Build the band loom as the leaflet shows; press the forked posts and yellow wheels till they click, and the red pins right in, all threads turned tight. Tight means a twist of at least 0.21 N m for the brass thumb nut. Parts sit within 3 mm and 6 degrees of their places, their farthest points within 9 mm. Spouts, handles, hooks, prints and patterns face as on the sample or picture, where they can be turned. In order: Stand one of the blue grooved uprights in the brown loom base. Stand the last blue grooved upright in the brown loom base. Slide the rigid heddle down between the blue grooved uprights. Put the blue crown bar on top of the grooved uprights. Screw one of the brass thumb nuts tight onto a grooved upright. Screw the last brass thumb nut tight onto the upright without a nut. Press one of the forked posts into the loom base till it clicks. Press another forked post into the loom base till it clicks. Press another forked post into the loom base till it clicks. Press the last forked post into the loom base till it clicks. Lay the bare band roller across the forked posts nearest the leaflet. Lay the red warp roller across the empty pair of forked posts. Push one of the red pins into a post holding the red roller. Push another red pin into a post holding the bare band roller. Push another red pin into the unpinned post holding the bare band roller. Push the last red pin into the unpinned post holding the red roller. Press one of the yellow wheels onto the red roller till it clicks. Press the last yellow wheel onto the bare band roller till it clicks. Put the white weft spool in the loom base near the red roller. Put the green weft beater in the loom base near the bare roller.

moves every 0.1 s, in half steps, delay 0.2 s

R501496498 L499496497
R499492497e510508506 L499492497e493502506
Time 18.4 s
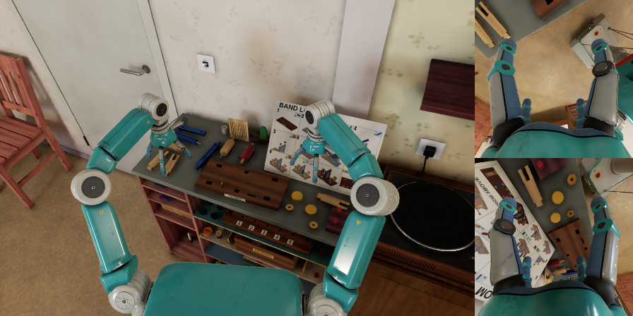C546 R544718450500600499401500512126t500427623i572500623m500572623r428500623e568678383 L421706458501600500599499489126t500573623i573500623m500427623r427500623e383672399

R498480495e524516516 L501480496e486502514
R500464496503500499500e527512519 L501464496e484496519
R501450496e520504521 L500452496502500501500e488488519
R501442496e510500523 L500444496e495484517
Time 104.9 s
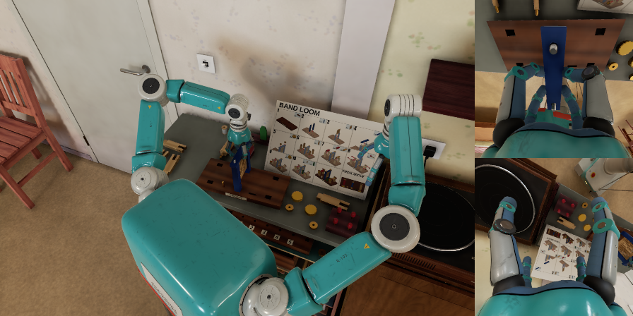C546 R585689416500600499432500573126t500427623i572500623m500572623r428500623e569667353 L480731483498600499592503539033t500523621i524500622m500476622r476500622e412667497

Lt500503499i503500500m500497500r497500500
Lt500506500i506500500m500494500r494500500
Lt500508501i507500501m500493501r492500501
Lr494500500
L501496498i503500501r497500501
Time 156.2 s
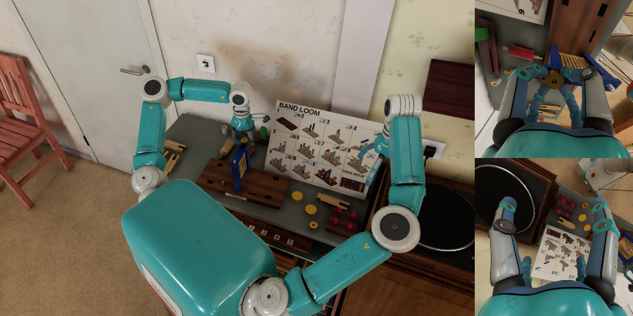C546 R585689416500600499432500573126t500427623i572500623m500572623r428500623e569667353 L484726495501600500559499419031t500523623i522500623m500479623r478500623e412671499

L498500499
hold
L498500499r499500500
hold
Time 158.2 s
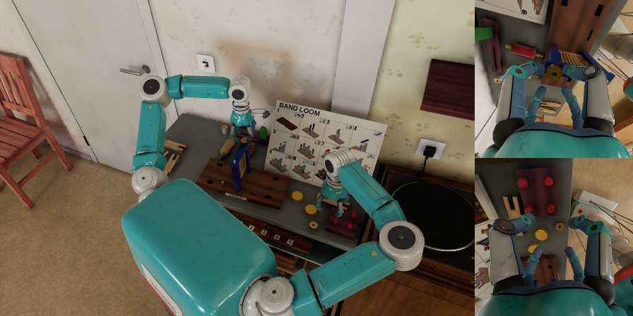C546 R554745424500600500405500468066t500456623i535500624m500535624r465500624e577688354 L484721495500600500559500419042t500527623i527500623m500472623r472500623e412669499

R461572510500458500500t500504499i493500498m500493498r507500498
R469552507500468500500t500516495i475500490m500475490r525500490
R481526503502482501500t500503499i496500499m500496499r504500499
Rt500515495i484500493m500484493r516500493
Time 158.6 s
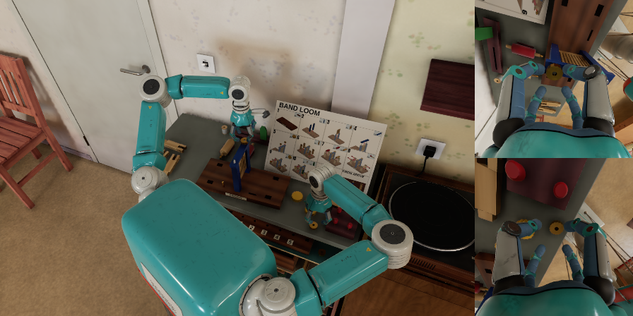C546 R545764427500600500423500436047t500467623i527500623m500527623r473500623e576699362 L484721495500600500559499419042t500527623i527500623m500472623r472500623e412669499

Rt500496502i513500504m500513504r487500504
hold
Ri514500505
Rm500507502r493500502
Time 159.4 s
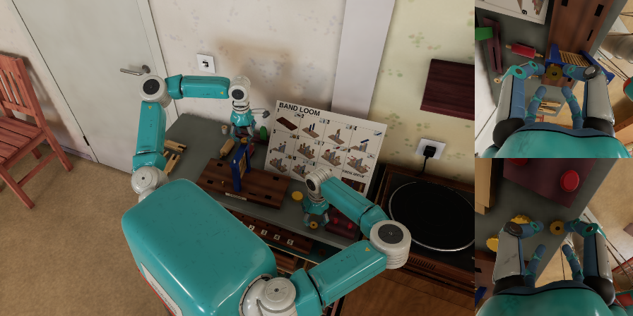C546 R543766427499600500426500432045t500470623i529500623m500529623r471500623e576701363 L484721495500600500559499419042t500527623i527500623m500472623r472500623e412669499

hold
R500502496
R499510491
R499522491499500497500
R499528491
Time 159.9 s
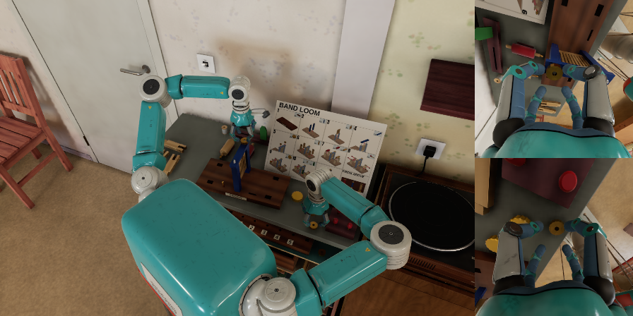C546 R543766427499600500426500432046t500470623i530500623m500529623r471500623e576701362 L484721495500600500559499419042t500527623i527500623m500472623r472500623e412669499

R498530495500500500500
R499524497e499508504
R498512499e499502502
R498502499
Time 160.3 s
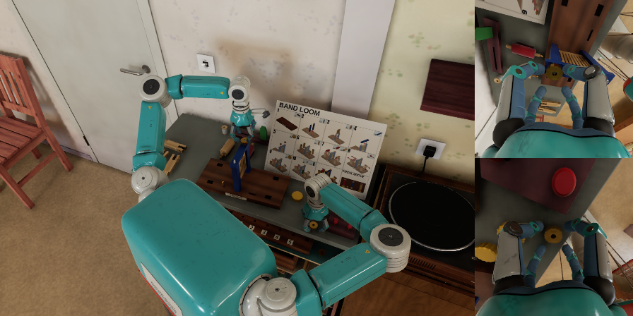C546 R543773425500600500426500432046t500470623i530500623m500529623r471500623e576704362 L484721495500600500559499419042t500527623i527500623m500472623r472500623e412669499

hold
hold
Rt500503500i495500500m500496500r504500500
R498498499t500511500i487500500m500488500r512500500
Rm500488500r512500500
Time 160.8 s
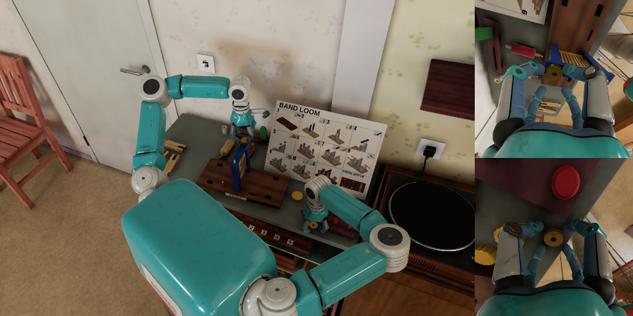C546 R543774425500600500426500432046t500470623i530500623m500529623r471500623e576705362 L484721495500600500559499419042t500527623i527500623m500472623r472500623e412669499

Rt500511501i494500500m500492500r508500500
R499498497t500504500i495500499m500494499r506500499
Rt500501499i494500498m500496498r505500498
R501496498t500505496i488500494m500489495r510500495 L499494497
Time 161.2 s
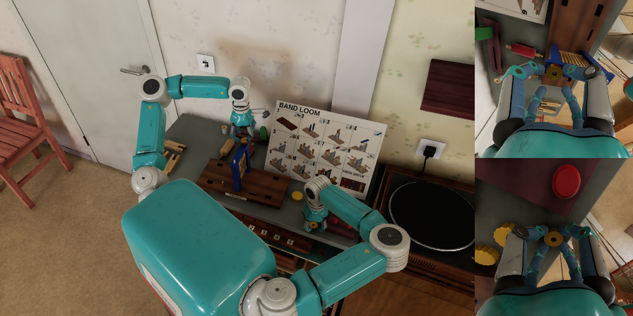C546 R543774425500600500426500432027t500480623i520500624m500520624r480500624e576705362 L484721495500600500559499419042t500527623i527500623m500472623r472500623e412669499

R500484500t500509495i483500492m500485492r515500492 L499482497
R498468499t500510495m500485493r515500492 L499470497
R498450499r515500493 L498464499
R499438497 L498464499
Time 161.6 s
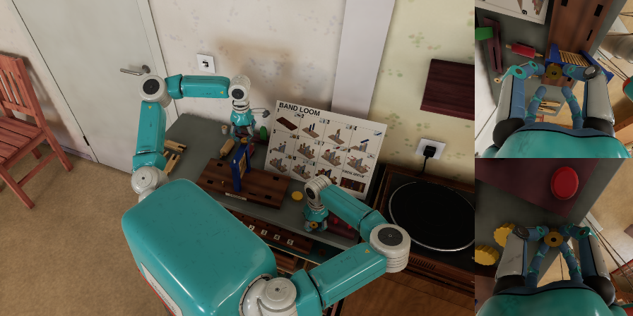C546 R544773425500600500426500432025t500480623i519500623m500518623r481500623e576704362 L484719495500600500559499419042t500527623i527500623m500472623r472500623e412669498

R499436497 L498478499
R499444497 L499490497
R498468499
R498488499
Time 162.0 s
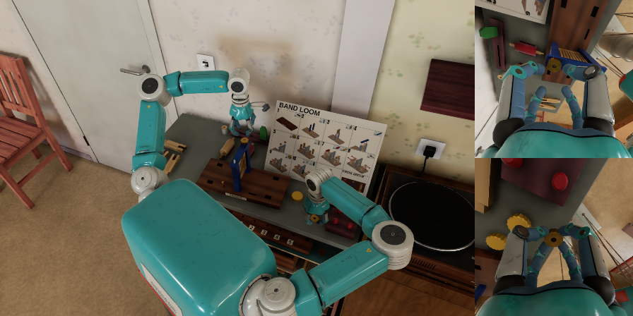C546 R543762425500600500426500432024t500481622i519500623m500518623r481500623e576698361 L484713495501600500559499419042t500527623i527500623m500472623r472500623e412667497

hold
hold
B496500502
B485500506
B470500513
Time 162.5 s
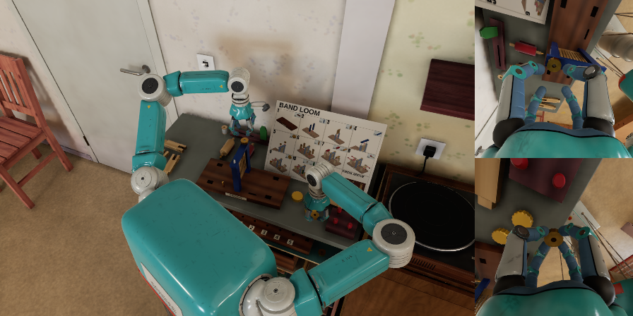C546 R543758425500600500426500432024t500481622i519500623m500518623r481500623e576696361 L484713495500600500559499419042t500527623i527500623m500472623r472500623e413667497

B457500519
B450500524
R498496499 L498498499 B447500527
R499498502 B450501526
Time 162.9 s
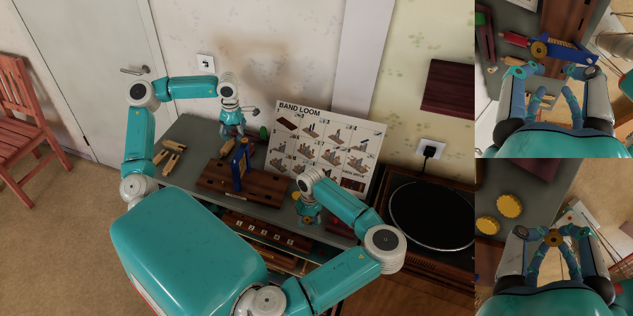C546 R533758419500600500428500430024t500481622i519500623m500518623r481500623e568696355 L472713487500600500561499421042t500527623i527500623m500472623r472500623e401667488

B459501524
B472502523
B488502518
B504503522
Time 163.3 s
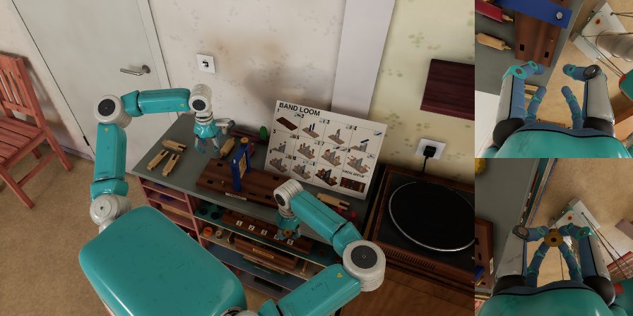C546 R516757408500600500432500427024t500481622i519500623m500518623r481500623e554696346 L452713473501600500565499424042t500527623i527500623m500472623r472500623e381667470

B519503531
B532504539
B542505541
L501500503 B546505544
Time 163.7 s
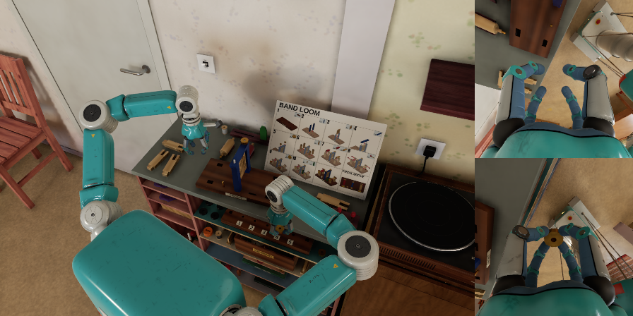C546 R511758416500600500438500421024t500481622i519500623m500518623r481500623e554696358 L442713475501600500571500430042t500527623i527500623m500472623r472500623e371667466

B545506542
B539508532
B529509516
R501496496 L502496494 B517510499
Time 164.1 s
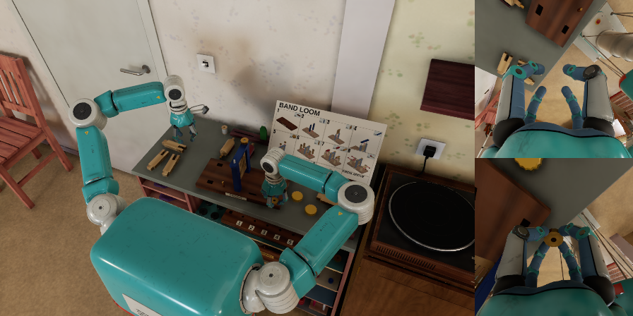C546 R509758447500600500454500411024t500481622i519500623m500518623r481500623e562696397 L429713492501600500583499445042t500527623i527500623m500472623r472500623e361667470

hold
hold
hold
hold
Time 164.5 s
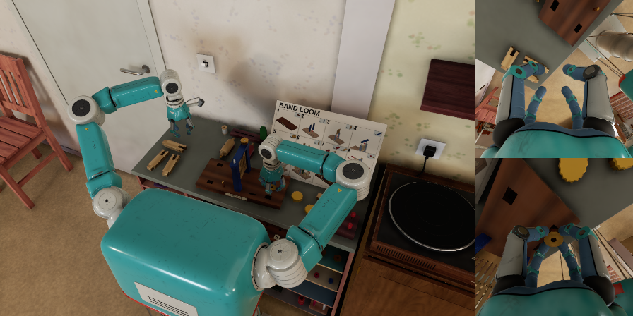C546 R509758458500600500458500409024t500481622i519500623m500518623r481500623e564696410 L428713499501600500585499448042t500527623i527500623m500472623r472500623e361667474

hold
hold
R499496497
hold
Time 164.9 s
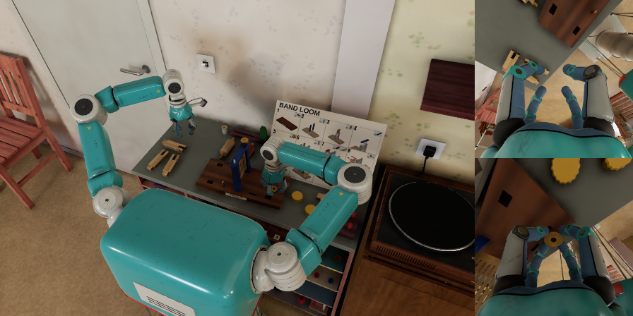C546 R510758457500600500457500410024t500481622i519500623m500518623r481500623e564696409 L429713499501600500585499447042t500527623i527500623m500472623r472500623e361667475

hold
R491476501500488500500 B500500500
R481452503500472500500
R472430506500460500500
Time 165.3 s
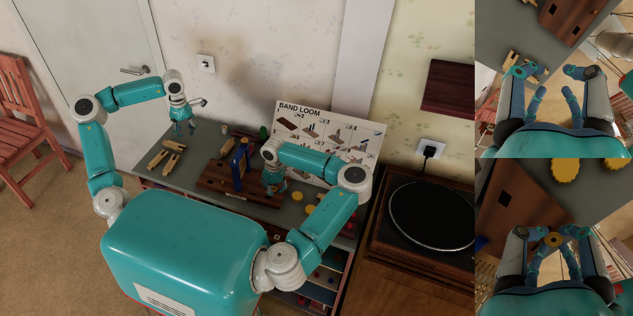C546 R510758456500600500457500410024t500481622i519500623m500518623r481500623e564696409 L429713499501600500585499447042t500527623i527500623m500472623r472500623e361667474

R466416510501450498500
R455408515501442498500
R444406516500438500500
R434414519500438500500e438458531
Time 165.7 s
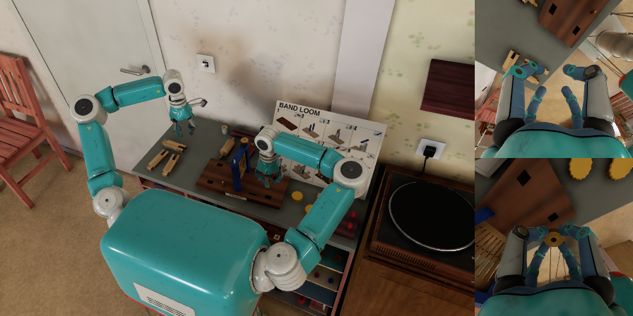C546 R505744458500600500484500401024t500481622i519500623m500518623r481500623e560691411 L429713499501600500585499447042t500527623i527500623m500472623r472500623e361667474

R426426522500438500500
R419442524500440500500
R421460525500446500500
R431476522501456498500
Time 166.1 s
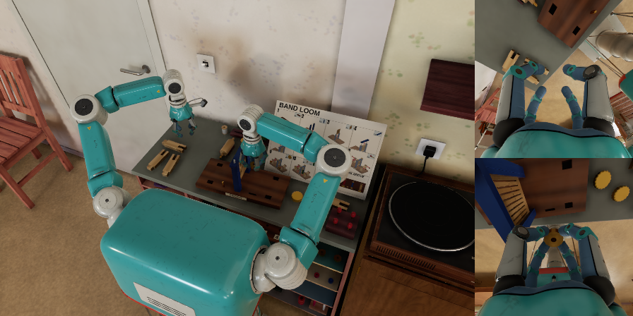C546 R493728462500600500524500403024t500481622i519500623m500518623r481500623e547682418 L429713499501600500585499447042t500527623i527500623m500472623r472500623e362667474

R447486515503468499500
R471492508502482501500
hold
hold
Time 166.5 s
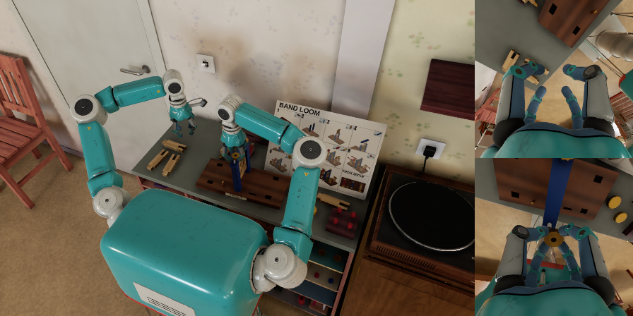C546 R477721467500600500558499419024t500481622i519500623m500518623r481500623e532681424 L429713499501600500585499447042t500527623i527500623m500472623r472500623e362667474

hold
R500506500
R501514503
R502516501
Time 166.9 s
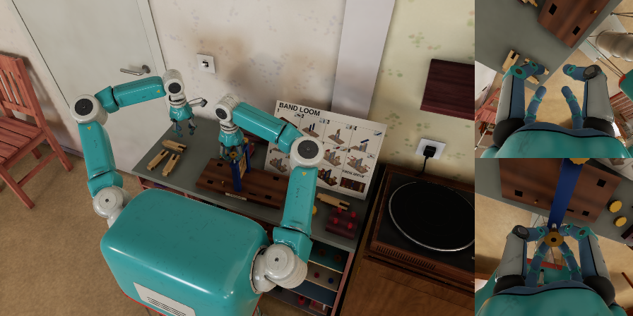C546 R475721468500600500562500422024t500481622i519500623m500518623r481500623e531681424 L429713499501600500585499447042t500527623i527500623m500472623r472500623e362667474

R502512501
R500508500
R499508497e500498500
R499508497
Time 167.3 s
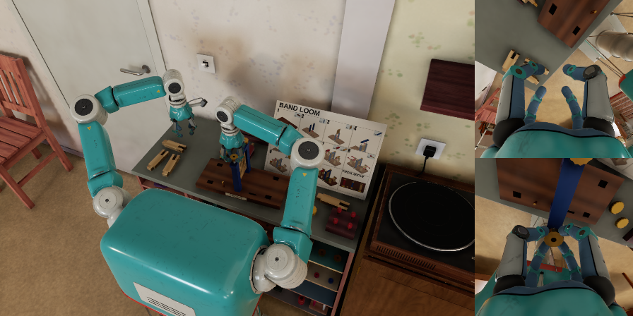C546 R475724469500600500562500422024t500481622i519500623m500518623r481500623e532683425 L429713499501600500585499447042t500527623i527500623m500472623r472500623e362667474

R501502498
R501500498
hold
hold
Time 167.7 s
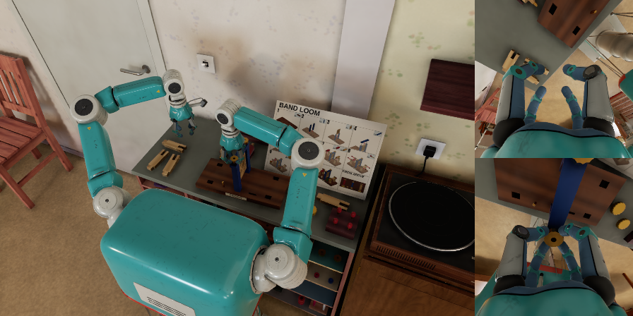C546 R475726469500600500562500422024t500481622i519500623m500518623r481500623e532683425 L429713499501600500585499447042t500527623i527500623m500472623r472500623e362667474

hold
R498498499500508500500i485499493m501487494r514499494
R498498499500520500500
R499498497500556500500
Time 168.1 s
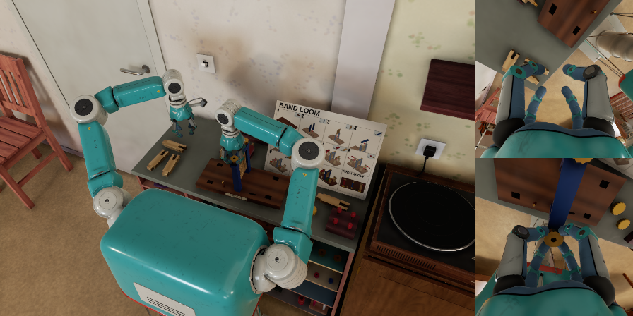C546 R476726469500600500562500422024t500481622i519500623m500518623r481500623e532683425 L429713499501600500585499447042t500527623i527500623m500472623r472500623e362667474

R499498497500594500500t500508496i485499493m501487494r513499494
R501498498500612500500e498482495
R501498498500614500500
R498498499500614500500i486499493m501488494r513499494
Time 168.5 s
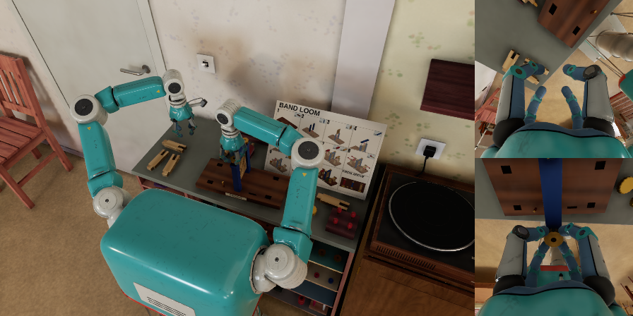C546 R475726469500600500526500403024t500481622i519500623m500518623r481500623e532682425 L429713499501600500585499447042t500527623i527500623m500472623r472500623e362667474

R498498499500616500500i486499493m501488494r513499494e493482495
R499498497500616500500i486499493m501488494r513499494
R499498497500614500500i486499494m501488495r513499495e497478492
R499498497500614500500i486499494m501488495r513499495
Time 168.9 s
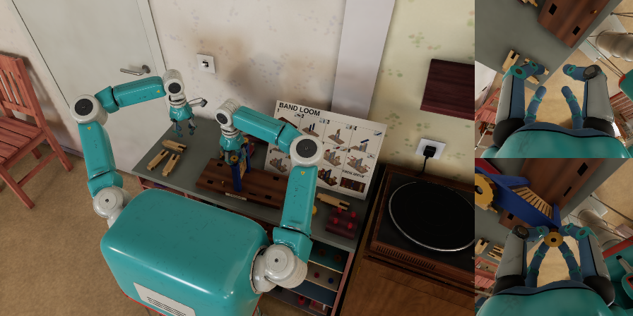C546 R475726469501600500443500418024t500481622i519500623m500518623r481500623e531678423 L429713499501600500585499447042t500527623i527500623m500472623r472500623e362667474

R500498500500616500500
R501498498499616502500e497482492
R501498498500614500500
R499498497500614500500e491476490
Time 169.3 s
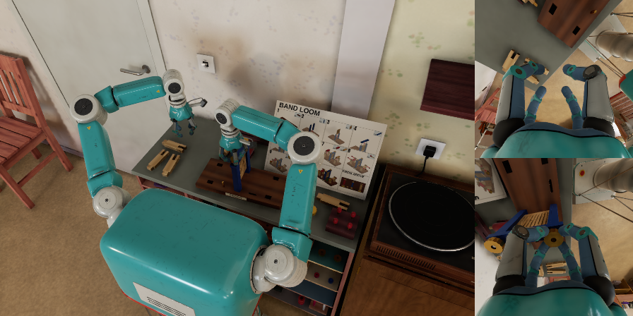C546 R475726469501600499401501489024t500481622i519500623m500518623r481500623e530674422 L429713499501600500585499447042t500527623i527500623m500472623r472500623e361667474

R498498499500614500500
R499498497500616500500e491476490
R499500497500616500500
R499500497500614500500e487476489
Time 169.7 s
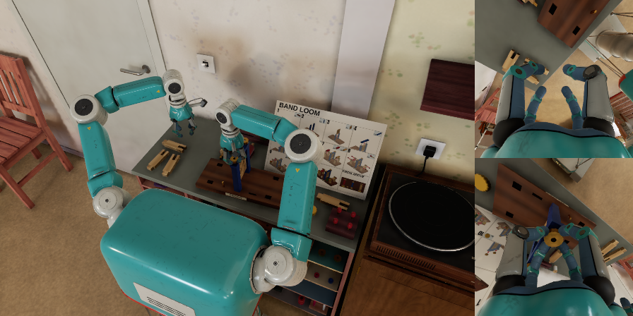C546 R475726469500600499427501568024t500481622i519500623m500518623r481500623e529669420 L429713499501600500585499447042t500527623i527500623m500472623r472500623e362667474

R499498497500614500500
R501500498500614500500e486474488
R499500497500614500500
R499500497500616500500
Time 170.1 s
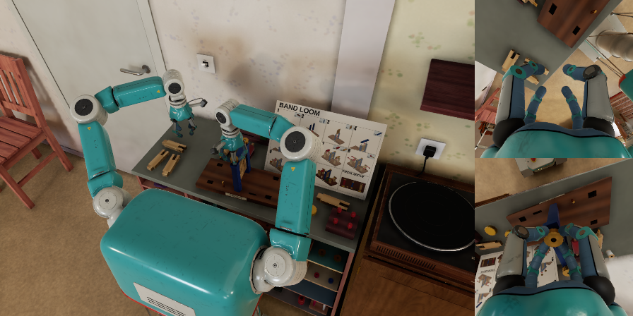C546 R475726469500600499505501600024t500481622i519500623m500518623r481500623e526664418 L429713499501600500585499447042t500527623i527500623m500472623r472500623e362667474

R499500497500616500500e480474486
R499500497500614500500
R499500497500614500500e474474485
R499500497500614500500e481484488
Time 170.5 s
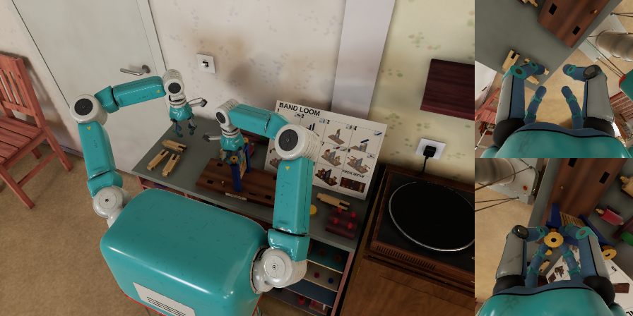C546 R476726469500600499579501561024t500481622i519500623m500518623r481500623e522658415 L429713499501600500585499447042t500527623i527500623m500472623r472500623e361667474

R499500497500616500500
R499500497500616500500
R499500497500606500500
R499500497500566500500
